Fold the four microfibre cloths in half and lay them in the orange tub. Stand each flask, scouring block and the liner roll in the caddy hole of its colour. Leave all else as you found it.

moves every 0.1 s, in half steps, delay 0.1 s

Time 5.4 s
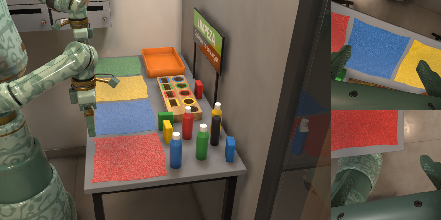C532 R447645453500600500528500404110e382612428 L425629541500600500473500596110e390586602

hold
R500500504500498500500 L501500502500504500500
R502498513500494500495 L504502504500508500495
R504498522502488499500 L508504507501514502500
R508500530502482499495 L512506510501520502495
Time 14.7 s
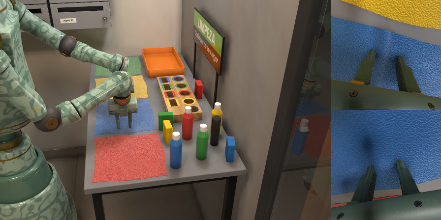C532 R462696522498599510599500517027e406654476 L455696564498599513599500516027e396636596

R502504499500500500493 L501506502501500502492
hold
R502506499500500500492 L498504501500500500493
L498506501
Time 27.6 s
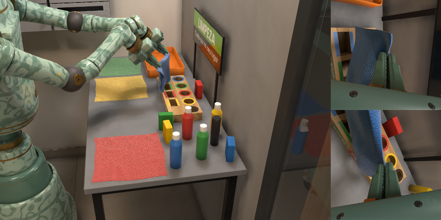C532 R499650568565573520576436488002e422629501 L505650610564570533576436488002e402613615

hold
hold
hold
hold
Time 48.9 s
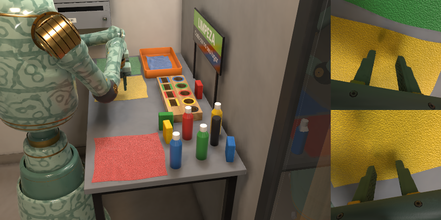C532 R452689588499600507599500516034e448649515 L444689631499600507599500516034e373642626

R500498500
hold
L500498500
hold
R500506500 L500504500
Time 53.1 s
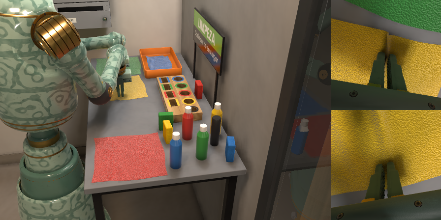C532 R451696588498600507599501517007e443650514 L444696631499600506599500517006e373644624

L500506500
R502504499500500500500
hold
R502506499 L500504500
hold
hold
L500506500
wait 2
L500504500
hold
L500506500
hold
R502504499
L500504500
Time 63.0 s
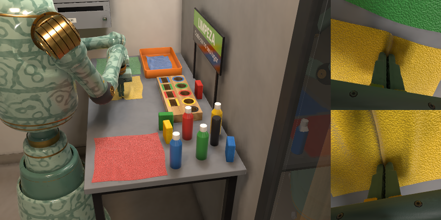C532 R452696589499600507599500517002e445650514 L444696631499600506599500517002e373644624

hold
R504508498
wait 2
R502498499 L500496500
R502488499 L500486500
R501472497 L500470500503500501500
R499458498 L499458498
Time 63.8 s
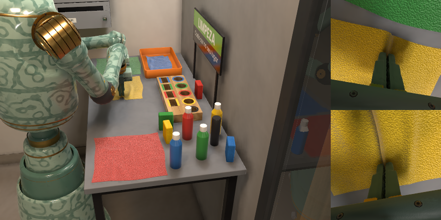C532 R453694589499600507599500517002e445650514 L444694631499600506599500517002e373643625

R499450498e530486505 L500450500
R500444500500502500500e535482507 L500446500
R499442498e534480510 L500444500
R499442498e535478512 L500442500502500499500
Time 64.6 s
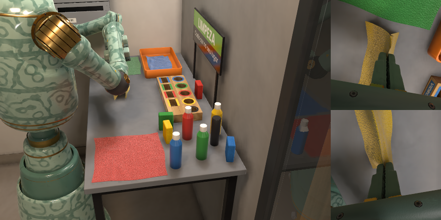C532 R454669589507599511598491516002e459642518 L446668631506599512598492517002e374635633

R521440505506500481500 L521440507509498482500
R521452507507498483500 L523452506509500482500
R523468506508498485500 L524468508510500484500
R524482508506498486500 L524482508509498487500e511514486
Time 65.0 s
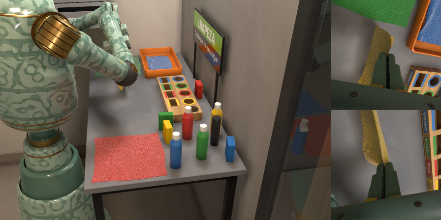C532 R459657591520597516596478516002e467634521 L451656633519596519596478516002e375631636

R528490511505498487500 L526490512510496488500
R529492513505498488500 L528492515510496488500
R530492516507498487500 L531492518510496488500
R534492519507500487500e501498502 L535492521510496488500
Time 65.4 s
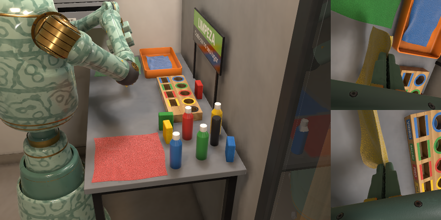C532 R465654593529594520593468517002e468633521 L457654636527593526593468517002e378633633

R538492523505498488500 L539492525510498488500
R542492526505498488500 L541492529510498488500
R541492529505498488500 L542494530510496488500
R544492530507498487500 L545494531510496488500
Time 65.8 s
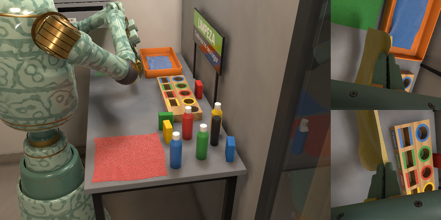C532 R474653599536590525590459516002e468633522 L466653641534588532590460517002e382634632

R550494533507498487500e491498509 L548492534510496488500
R552494537507498487500e493494513 L550494538510496488500
R554492538507498487500e492492515 L554494540510496488500
R555492539505498488500e491490518 L556494541510496488500
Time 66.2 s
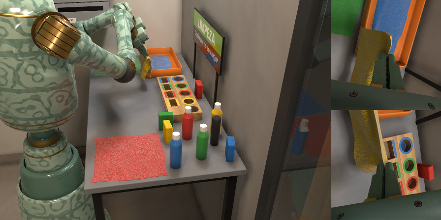C532 R485652607543585529586451515002e465632524 L477652649539583539586452516002e387631631

R559494542505498488500e490486521 L558494545510496488500
R563496545507498487500e491482522 L561496546510498488500
R564494548507498487500e493474526 L563494549510498488500
R564494548507496487500e493466530 L563494551510496488500
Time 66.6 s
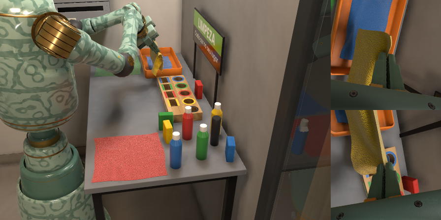C532 R498651617550580534581443514002e463629529 L491651659545577545581444515002e395627630

R560494544505496488500e494464528 L562496548510496488500
R554494538506498490500e496462529 L552494541508498489500
R542496530505500493500 L538496532507498492500
R528496520504500494500 L528496524
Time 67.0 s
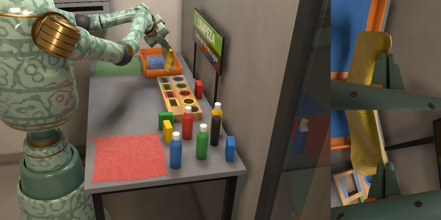C532 R511650626555575538577437513002e462620536 L503650669549571550577437513002e405620628

R513498509 L513498513503498496500
hold
hold
hold
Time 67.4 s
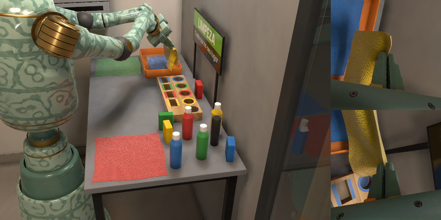C532 R514650628556573539575435512002e461616539 L506650671551569552575436512002e408617626

hold
hold
hold
hold
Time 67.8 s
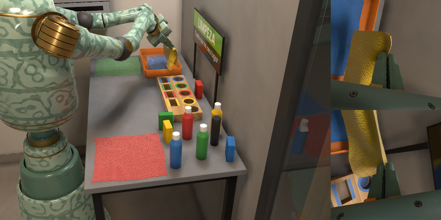C532 R514650628556573539575435512002e461617538 L506650671551569552575436512002e408617626

hold
hold
hold
L498500501e504506494
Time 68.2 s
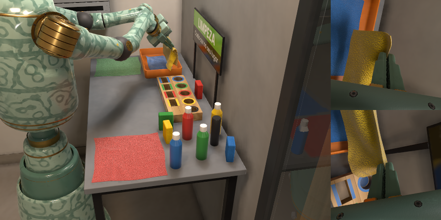C532 R514650628556573539575435512002e461617538 L506650671551569552575436512002e408617626

Le508516480
Le511522472
Le513522471
Le513520471
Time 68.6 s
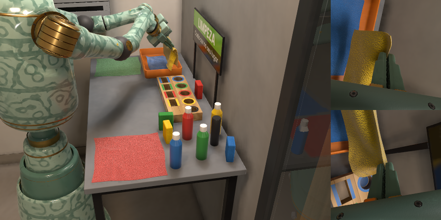C532 R514650628556573539575435512002e461616538 L506650671550569551576436513002e410619623

L500500500e513518469
Le515514468
Le512510474
hold
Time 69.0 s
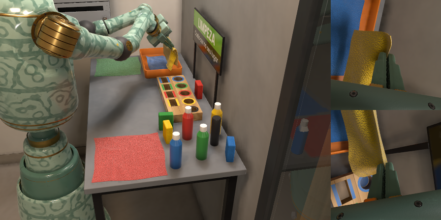C532 R514650628556573539575435512002e461617538 L506650671550569551575436513002e413623616

hold
hold
hold
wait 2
B502503500
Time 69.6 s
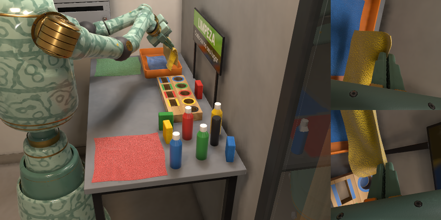C532 R514650628556573539575435512002e461617538 L506650671550569552575436513002e413624614

B506508500
L499500503500500500500 B511512500
B515516501
B517520501
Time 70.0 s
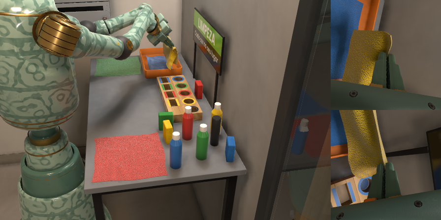C532 R514650631556573539575435512002e462617542 L506649673550569552575436513002e414624618

B518522500
B519523500
B520523501
B519522501
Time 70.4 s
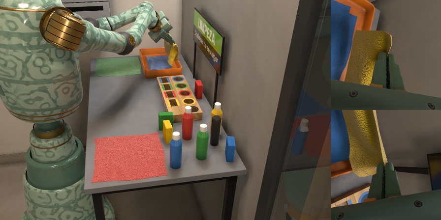C532 R515650645556573539575435512002e463617555 L507650687550569552576436513002e415624631

B518520501
B515517500
B511513500
B507509500
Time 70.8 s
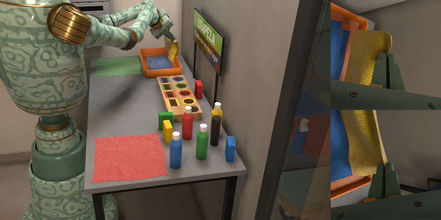C532 R516650657556573539575435512002e464617567 L509650700550570552576436513002e416624643

hold
hold
hold
hold
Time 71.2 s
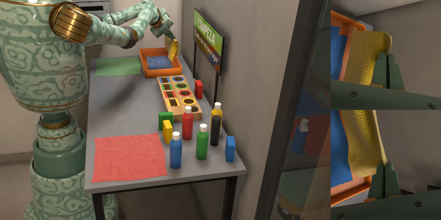C532 R517650660556573539575435512002e464617570 L509650703550569552576436513002e416624645

hold
hold
hold
R499498498 L499498498500500500500
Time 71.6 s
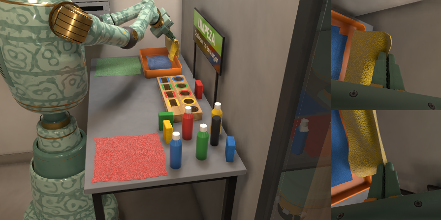C532 R517650660556573539575435512002e464617570 L509650703550569552576436513002e416624645

hold
hold
hold
hold
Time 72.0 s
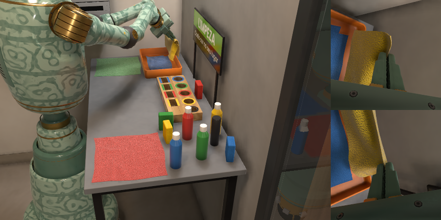C532 R517650660556573539575435512002e464616570 L509650702550570551576436513002e416624645

hold
hold
hold
hold
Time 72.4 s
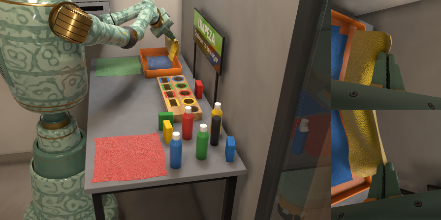C532 R517650660556573539575435512002e464616570 L509650702550570551576436513002e416624645

R502504499 L500504500
R502508499501500497500 L503510501501500497500
R504514498502500495500 L506516499502500495500
R505520497502500495500 L506520499502500495500
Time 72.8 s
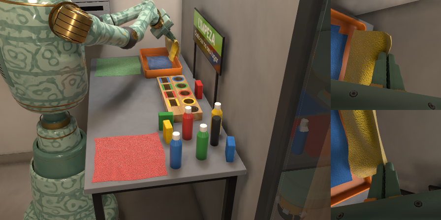C532 R517651660557573539575435512002e464617570 L509651702550569551575435513002e416624645

R506524499501498493500 L506526499501500493500
R504530500501498493500 L507532501503500492500
R502534499501500493500 L503534501503500492500
R500532500 L500534500501500493500
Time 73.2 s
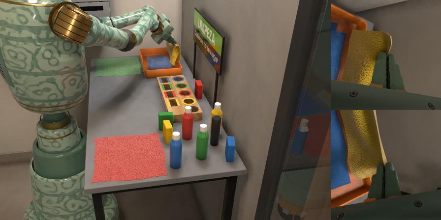C532 R518658660560569540571431512002e463619569 L511658702554566552571431512002e415626645

R497532499500500496500 L498532501502500495500
R496530497502500495500 L496530500
R487524497502500499500 L488524499500500500500
R478518495500500504500 L479518497499500503500
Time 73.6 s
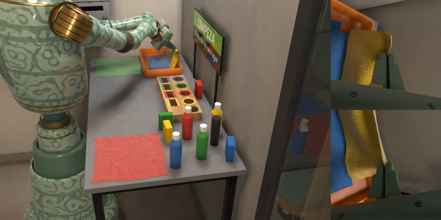C532 R518665659562567540569429511002e461621569 L511665702556564552569429512002e413628645

R470516493496500506500 L469514495499500507500
R465516493497500508500 L463516494499500507500
R468518494499500507500e496516491 L466520495499498507500
R472520494499500507500 L471522496499498507500
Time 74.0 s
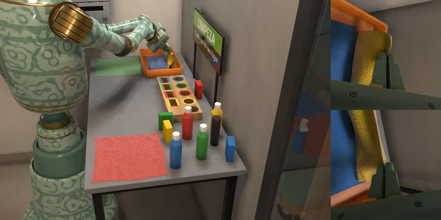C532 R512669659559570540572432512002e458624568 L505669701554566552572432512002e409633644

R477522494499500507500 L478520495499500507500
R479520495499500507500 L480520496499500507500
R485514496 L484516499
R490512498499500503500 L490512498499500503500
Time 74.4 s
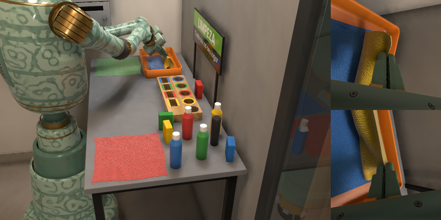C532 R506674658555574539576436513002e457627567 L499674700550570551576436513002e405637644

R495506498
L498500501501500502500
hold
hold
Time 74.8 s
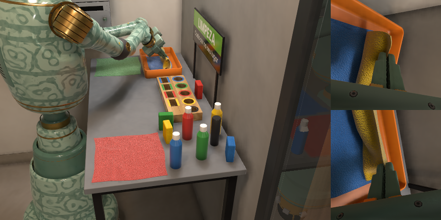C532 R505675657554574539577437513002e456627567 L498675700549571551577437513002e405637644

hold
R496502497499500503500 L496502500
R492506497 L490506498499500503500
R487510497500500504500 L486510498500500504500
R483512497499500507500 L483512497499498507500
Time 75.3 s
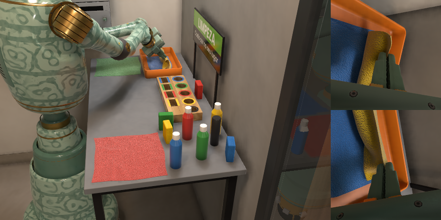C532 R504676657553575539578438513002e456628567 L497676700548571551578438513002e404638644

R479516495497502508500 L479516497500498509500
R477520494497502508500 L476520496500500509500
R475522495498500510500e501504497 L476522496498500510500
R476522496498500510500e503504496 L476520496498500510500
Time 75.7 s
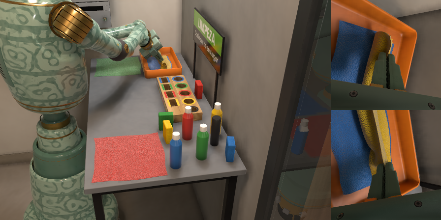C532 R500680657549579538581444514002e454629567 L492680699544575550581443514002e402640643

R478520495498500510500e502502499 L476522496498500510500
R477522494498500510500e499502498 L476522496499500512500
R477522494499500512500e502500499 L476520496499500512500
R477522494497500513500e500502500 L478522495498498510500
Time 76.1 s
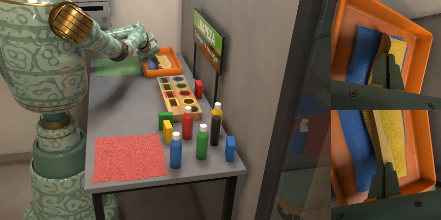C532 R495685656542583537585450514002e455629566 L487685698537579549586450514002e400641643

R482518495498500510500e498502501 L480520496498498510500
R483516497497500508500 L483518497500500509500
R487512495498500505500 L486512498501500506500
R489508496500500504500 L488508499500500504500
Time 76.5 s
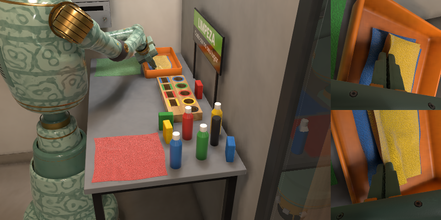C532 R490690655536586535589456515002e454629567 L483690698532581549589456515002e400642642

hold
hold
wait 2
R495502498499500503500 L500502500
R492506497e506498499 L498504501500500500500
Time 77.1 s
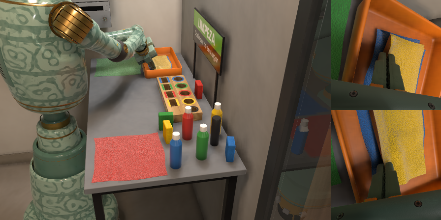C532 R490690655535587536589458515002e454630566 L482690697531582548589458515002e399643642

hold
R499500498
hold
hold
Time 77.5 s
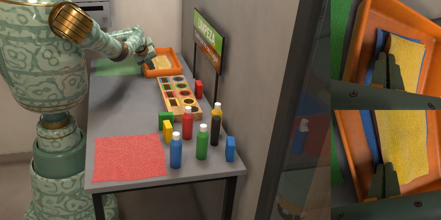C532 R489691655534587535590459515002e454629566 L482691697531582548589458515002e399643642

R499498498498500501516 L500500500500500500516
hold
hold
L500498500
hold
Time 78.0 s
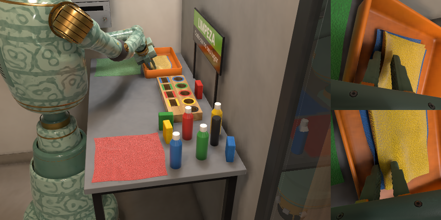C532 R488691655534588535590459515018e454629567 L482691698531582548589458515018e399642642

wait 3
R497494499 L499492498
R497488499 L499486498
R499480498 L498480496
R499472498503500501500e500512491 L498474496
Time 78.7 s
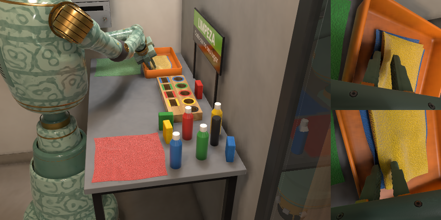C532 R488690655534588535590459515018e455629566 L482690698531582548589458515018e399643642

R499468498 L500468496
R502466495500500500503 L499466494500500500503
R504464494500500496500 L502466495
R504464496501500493503 L504466496501500497500
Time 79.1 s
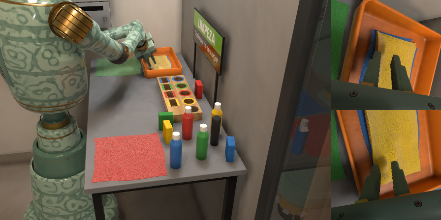C532 R488683654533587536590459515021e456631564 L482683697531582548589457515021e399643642

R508464494501500493500 L509462496501500493503
R512464492501500493503 L511464495501500493506
R515466490503500492500 L515466495502500495500
R517468489503500492500e521502488 L520466495501500493500
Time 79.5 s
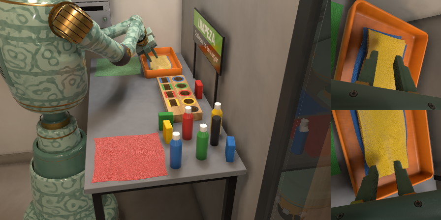C532 R490676653538585536588454515027e458633562 L484676696534581548588454515027e399643641

R517470489501500493500e523500488 L520468495501500493500
R515474490502500495503 L517474494502500495503
R512482492500500496500 L512480496
R508486494 L510486497501500497500
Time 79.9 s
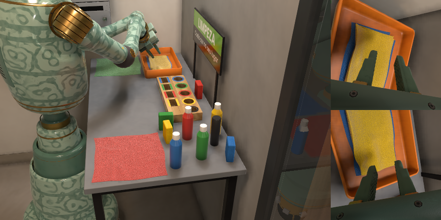C532 R494669651542582538585450515030e462633559 L488669695538578549585450515030e402642641

R505492497 L504492500
R502496499502502499500
hold
R497500499500500500500 L499500498
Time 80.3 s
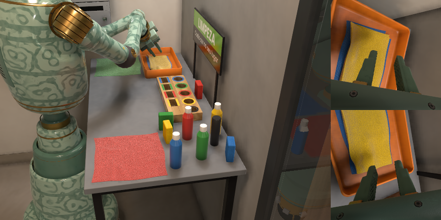C532 R495667650543582538585449514030e463633559 L489667695539578549585449514030e403641641

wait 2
R500498500
hold
L499500498
hold
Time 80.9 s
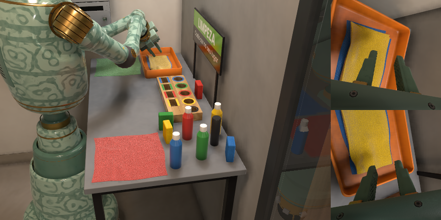C532 R495667650543582538585449514030e463633559 L489667694539578549585449514030e403641641

hold
hold
B498497500
B493490500
B485481500
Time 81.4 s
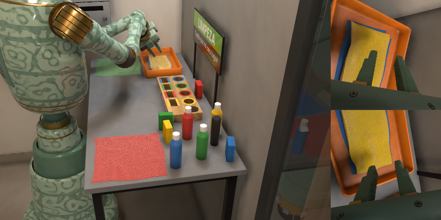C532 R495667650543582537585449514030e463633558 L489668694539578549585449514030e403641640

B478472500
B475466499
B473464499
B474466500
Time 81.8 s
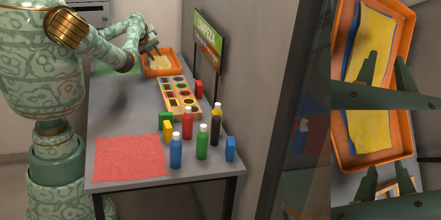C532 R495667635544582537585449514030e462633544 L489667679539578549585449514030e402641626

B478471500
B484479500
B491488500
hold
